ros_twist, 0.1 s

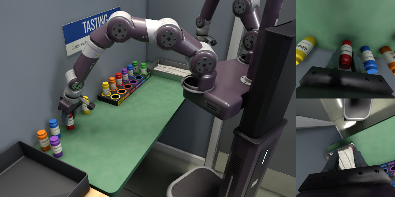R 361 -162 150, 0 0 -100, -17 98 0, 44. L 407 606 57, 30 15 -94, -42 91 1, 36. Base. Camera -466 854 706, 66 -52 -54, -61 -79 2

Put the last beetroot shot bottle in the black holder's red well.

right_twist: {linear: {x: 0.000, y: 0.000, z: 0.000}, angular: {x: 0.00, y: 0.00, z: 0.00}}
right_gripper: {position: 0.044}
left_twist: {linear: {x: 0.000, y: 0.003, z: 0.014}, angular: {x: 0.00, y: 0.00, z: 0.00}}
left_gripper: {position: 0.032}
cmd_vel: {linear: {x: 0.000, y: 0.000}, angular: {z: 0.00}}
